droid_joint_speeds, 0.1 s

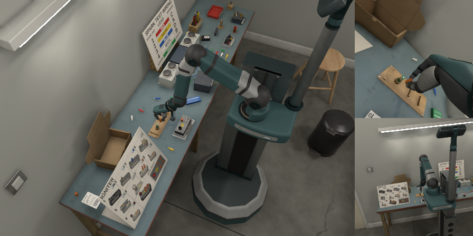R joints 86 56 118 -31 0, 113 -488 99, 1 -1 -100, 7 -100 1, 2, tips 15 34 124, 16 58 126, 7 44 65. Torso joints 791. Base. Camera 1027 38 1614, -52 -24 -82, -41 91 0

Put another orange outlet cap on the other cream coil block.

[0.37, -0.09, 0.57, -0.47, -0.03, 1.00, 0.000, 0.000, 0.000, 0.000, 0.000, 0.000, 0.000, 0.000, 0.000, 0.000, 0.000, 0.000, 0.00]
